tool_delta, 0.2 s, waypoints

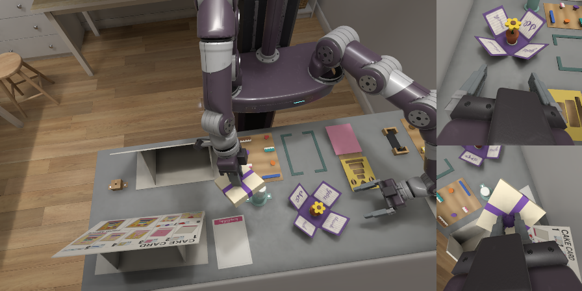R 19 706 263, 21 93 -30, -19 -26 -95, 24. L 483 936 246, -79 61 -11, -6 10 99, 92. Base. Camera 1005, -5 88 47, 100 5 0

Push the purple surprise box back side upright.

R550507544508513493476 L496501517494507491500 B500500500
